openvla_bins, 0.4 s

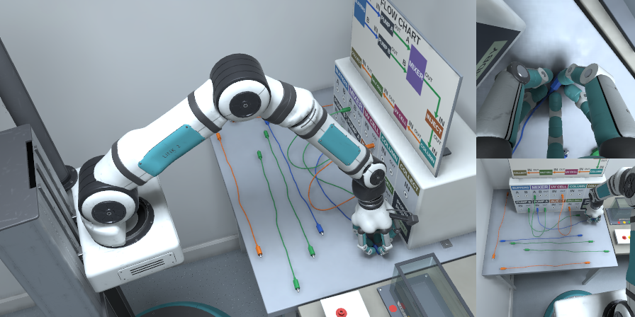R 357 221 1334, 25 78 58, -97 24 10, 23, tips 0 -20 146, 17 -5 145, 12 16 146, -12 16 147, -19 -6 146. Camera 1170, -10 -69 -72

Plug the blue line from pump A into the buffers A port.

130 132 125 118 134 126 34 128 129 128 128 128 128 128 128 128 129 127 128 129 128 128
